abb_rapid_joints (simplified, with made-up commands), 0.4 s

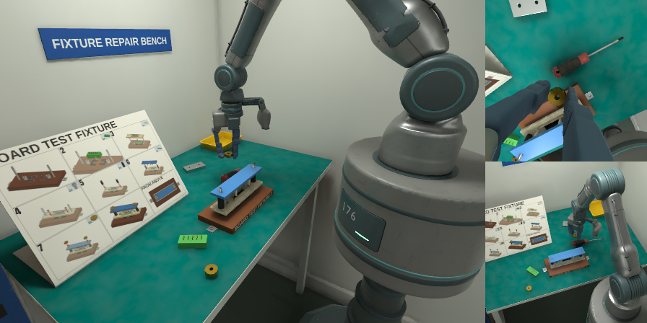R joints 49 38 113 0 29 -130, 357 -379 119, 0 0 -100, -99 17 0, 28. Torso joints 258. Base. Camera 589 408 483, -29 -85 -43, -95 32 0
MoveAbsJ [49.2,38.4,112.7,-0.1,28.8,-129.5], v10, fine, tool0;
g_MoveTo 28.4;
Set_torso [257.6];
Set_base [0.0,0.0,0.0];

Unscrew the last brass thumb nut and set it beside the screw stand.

MoveAbsJ [49.2,50.2,93.4,0.5,35.9,-96.8], v300, fine, tool0;
g_MoveTo 25.5;
Set_base [-0.1,0.0,0.0];
